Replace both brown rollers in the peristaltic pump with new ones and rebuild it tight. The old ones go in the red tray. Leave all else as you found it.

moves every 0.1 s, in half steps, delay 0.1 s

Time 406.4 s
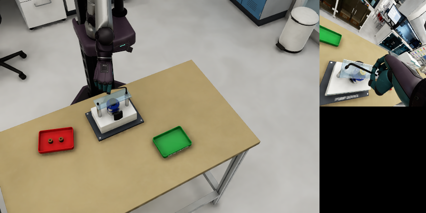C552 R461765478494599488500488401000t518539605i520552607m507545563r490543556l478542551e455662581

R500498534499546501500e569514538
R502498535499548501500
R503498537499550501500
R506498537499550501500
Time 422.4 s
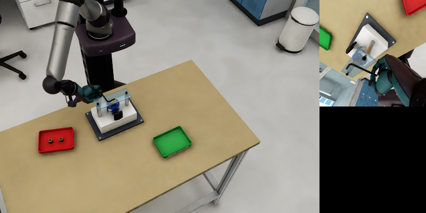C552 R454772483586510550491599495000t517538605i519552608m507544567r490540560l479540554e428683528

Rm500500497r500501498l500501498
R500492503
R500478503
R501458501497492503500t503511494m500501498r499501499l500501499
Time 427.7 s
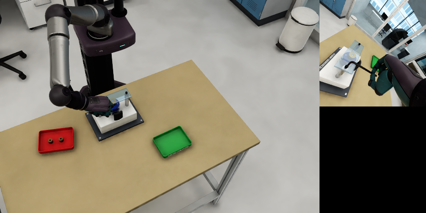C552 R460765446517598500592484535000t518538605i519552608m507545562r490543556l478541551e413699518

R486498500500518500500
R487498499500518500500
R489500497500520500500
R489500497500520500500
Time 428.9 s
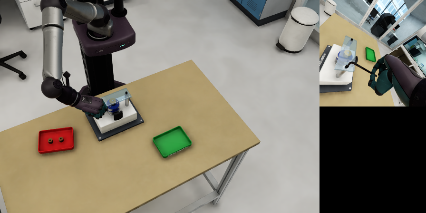C552 R454765444517598494599484504000t518538606i519552607m507545562r490543556l478541551e409692526

R489498503500520500500
R487498501499520501500
R486498500500518500500
R487498501499518499500
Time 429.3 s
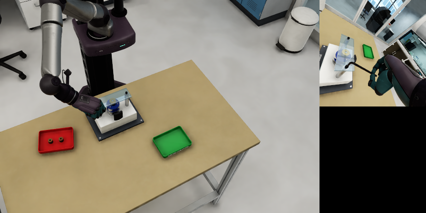C552 R452765444516599493599484494000t518538606i519552607m507545562r490543556l478541551e408690529

R487500504499518499500
R487500504500518500500
R487498501500518500500
R489498503500518500500
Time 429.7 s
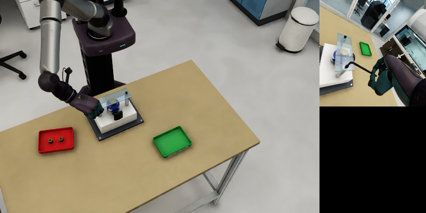C552 R450765444515598491597484484000t518538606i519552607m507545562r490543556l478541551e407688532

R487498504499520501500
R486498506499520501500
R486498503500520500500
R487498504500518500500
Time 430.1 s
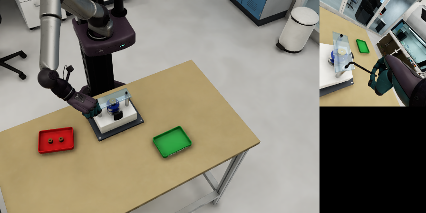C552 R448765444514598489595484474000t518538606i519552607m507545562r490543556l478541551e407685535

R487500507500518500500
R487498507500518500500
R487498504500518500500
R489498506500518500500
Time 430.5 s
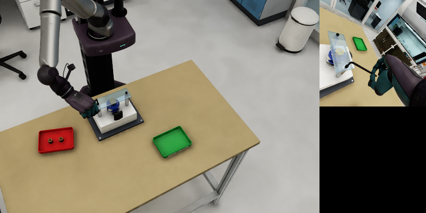C552 R445765445513598488592484464000t518538606i519552607m507545562r490543556l478541551e408683538

R490498507500518500500
R489498509499520501500
R487498507500520500500
R487498507499518501500
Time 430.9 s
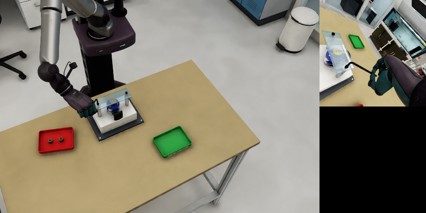C552 R444765445511599487588484455000t518538606i519552607m507545562r490543556l478541551e408680541

R489498509500518500500
R489498509500518500500
R489498506500518500500
R489500509500518500500t502511494i502489492
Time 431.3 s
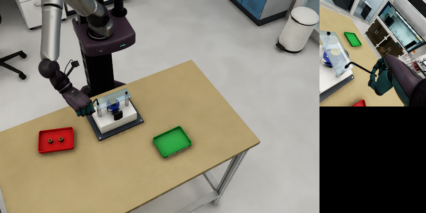C552 R442765446510599486583484446000t518538606i519552607m507545562r490543556l478541551e409678544

R490500510500520500500
R487498510499520501500
R486498509499520501500
R489498509500518500500
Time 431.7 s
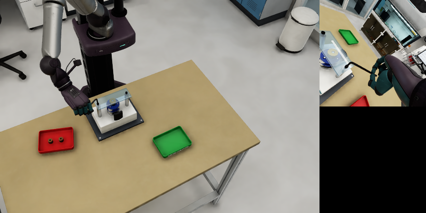C552 R440765447508599485576484437000t518538606i520552607m507545562r490543556l478541551e410676547

R492498511499518499500
R493500513500518500500
R492500511500518500500
R492500509500514500500
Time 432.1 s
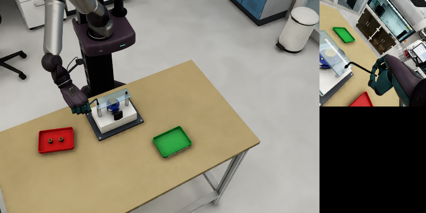C552 R438765448507599484569484430000t518538606i520552607m507545562r490543556l478541551e412674550

hold
R500500500500498500500
R506500497500488500500
R511500494500480500500
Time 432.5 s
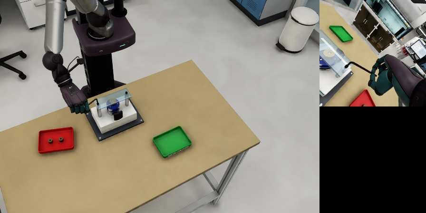C552 R438765448507599484569484429000t518538606i520552607m507545562r490543556l478541551e412674550

R513500493500478500500
hold
R503498500500496500500
R496498507500508500500
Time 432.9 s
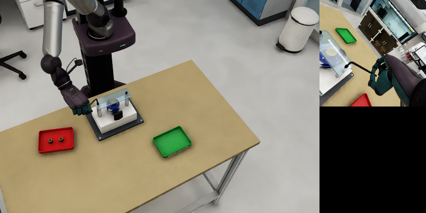C552 R439765447508599485575484435000t518538606i520552607m507545562r490543556l478541551e411676547

R487498513500520500500
R482498518500532500500
R479498521499542501500
R477498526499548501500
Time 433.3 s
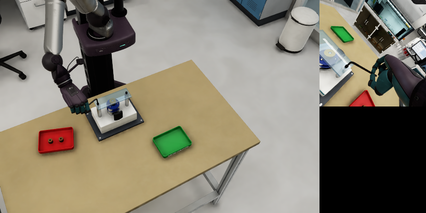C552 R437765449506599484564484425000t518538606i520552607m507545562r490543556l478541551e413673551

R477498528499550501500
R479498533500550500500
R482498533500550500500
R485498533500548500500
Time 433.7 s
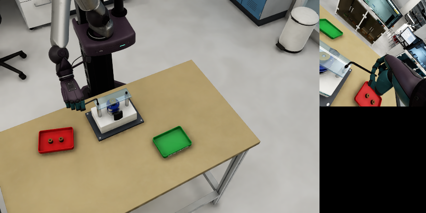C552 R433765454501599483541484410000t518538606i520552607m507545562r490543556l478541551e419668558

R487498530499544501500
R489498528499540501500
R492498525499534501500
R494498517500524500500
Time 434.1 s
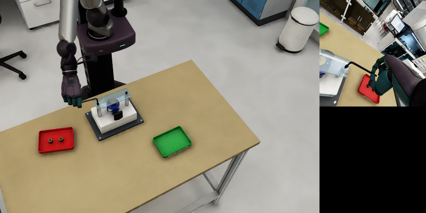C552 R431765458497598483519484403000t518538606i520552607m507545562r490543556l478541551e428665563

hold
hold
hold
Rt503511494i502489493
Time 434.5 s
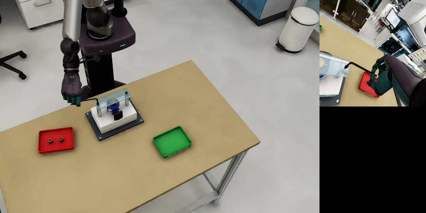C552 R431765459496598483514484402000t518538606i520552607m507545562r490543556l478541551e431664564

hold
hold
hold
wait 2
R499500496500492500500
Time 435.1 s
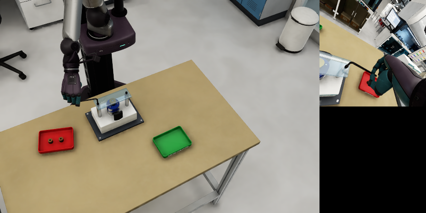C552 R431765459496599483514484402000t519538606i519552607m507545562r490543556l478541551e431664564

R500500492500484500500
R501500487500478500500
R503498486499478499500
R503498489499484499500
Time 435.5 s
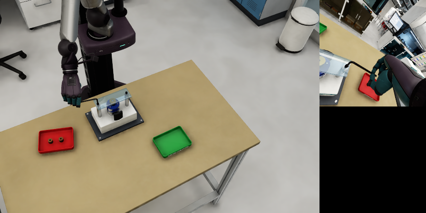C552 R432765457498599483525484404000t519538606i519552607m507545562r490543556l478541551e426665562

hold
hold
hold
R499498501
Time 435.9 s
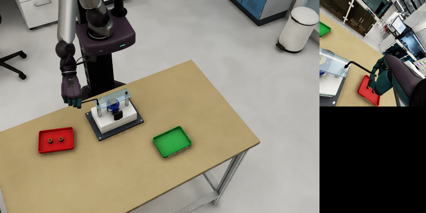C552 R432765456498598483527484405000t519538605i519552607m507545562r490543556l478541551e424666561

R499498501500500500500
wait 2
R497498503501502496500
R497498503503502492500
R499500501504498487500
R501500496506492483500
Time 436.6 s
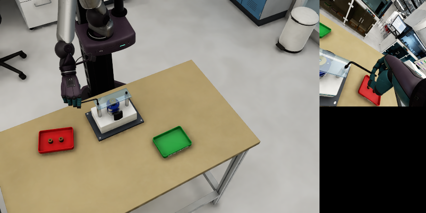C552 R432765456502599484526484405000t519538605i519552607m507545562r490543556l478541551e423666561

R503500492507486482500
R503498489507482482500
R503498492507482484500
R503498494507486484500
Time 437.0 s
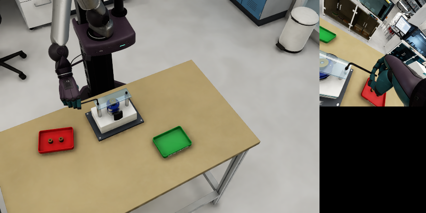C552 R433765455512599489533485407000t519538605i519552607m507545562r490543556l478541551e418668558

R499498499506496486500
R496498504506506486500
R496496507504510487500
R496494507504510490500
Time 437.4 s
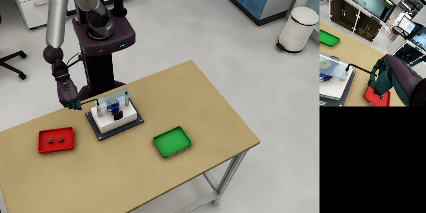C552 R433765455520598492531486406000t519538605i519552607m507545562r490543556l478541551e416669557

R497494506
hold
hold
hold
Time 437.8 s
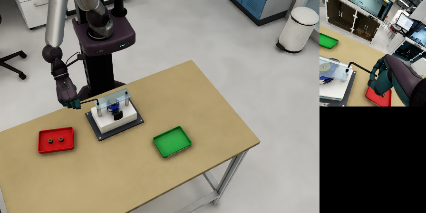C552 R433765456522597492529486405000t519538606i519552607m507545562r490543556l478541551e417669557

hold
hold
hold
R503498503
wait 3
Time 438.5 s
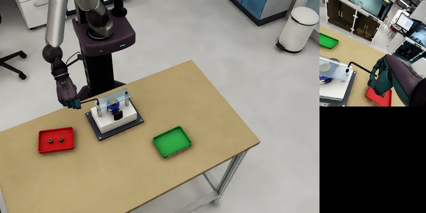C552 R433765456522597492529486405000t519538606i519552607m507545562r490543556l478541551e417669557

Rt501511494
hold
hold
R499496501
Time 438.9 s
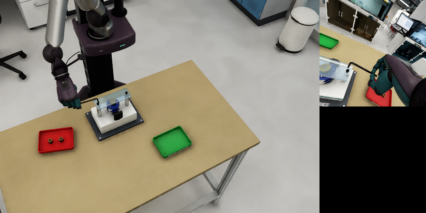C552 R433765456522597492529486405000t519538605i519552607m507545562r490543556l478541551e417669557

R499494501
R500490503
R500490503
hold
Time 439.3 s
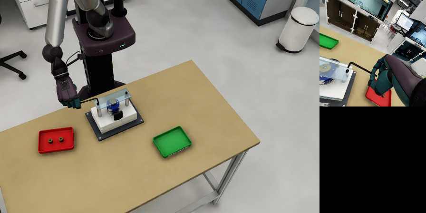C552 R433764456522597492529486405000t519538605i519552607m507545562r490543556l478541551e417669558

hold
hold
R501490501
R500482503
R500468503
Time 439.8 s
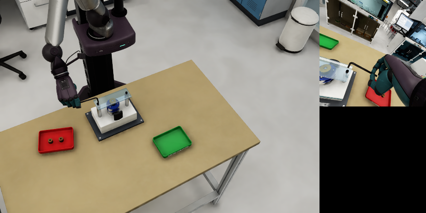C552 R433763456522597492529486405000t519538605i519552607m507545562r490543556l478541551e418668558

R500460503
R500454503
R500458503
R499468501
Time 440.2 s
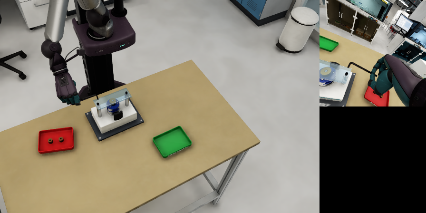C552 R433757456522597492529486405000t519538605i519552607m507545562r490543556l478541551e421667561

hold
hold
hold
hold
